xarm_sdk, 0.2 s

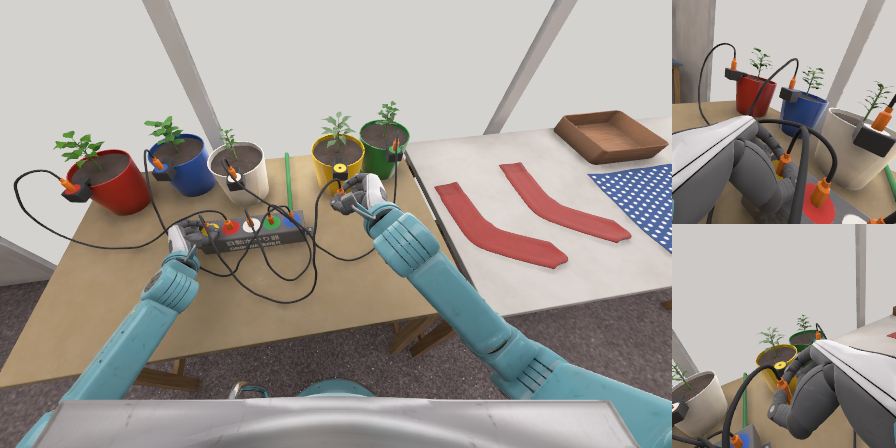R 496 -4 201, 44 70 -56, 86 -51 4, 3, tips 19 34 106, 19 58 108, 6 45 62. L 510 318 67, 77 -35 -53, -44 -90 -4, 2, tips 21 -34 106, 19 -58 108, 7 -45 62. Base. Head 0 54. Camera 134 -1 593, 59 0 -81, 0 -100 0
right.set_servo_cartesian([496.1, -4.4, 201.5, 175.8, -55.9, 63.0])
right.set_gripper_position(27)
right.move_thumb(18.6, 33.9, 106.2)
right.move_index(19.3, 58.4, 108.4)
right.move_middle(6.2, 45.5, 62.2)
left.set_servo_cartesian([510.1, 318.2, 66.8, -175.4, -58.1, -29.8])
left.set_gripper_position(18)
left.move_thumb(21.2, -34.5, 106.0)
left.move_index(18.5, -57.8, 107.9)
left.move_middle(6.6, -45.2, 62.4)
base.move(0.0, 0.0, 0.0)
head.move(0.0, 53.9)

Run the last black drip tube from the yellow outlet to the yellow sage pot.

right.set_servo_cartesian([496.3, -3.9, 201.8, 175.8, -55.9, 63.0])
right.set_gripper_position(0)
right.move_thumb(19.8, 41.0, 103.2)
right.move_index(20.2, 50.4, 104.2)
right.move_middle(6.2, 45.5, 62.1)
left.set_servo_cartesian([508.0, 318.3, 65.7, -180.9, -57.9, -23.2])
left.set_gripper_position(0)
left.move_thumb(18.2, -35.5, 104.0)
left.move_index(18.5, -57.8, 104.9)
left.move_middle(6.6, -43.2, 69.4)
base.move(-0.1, 0.1, 0.0)
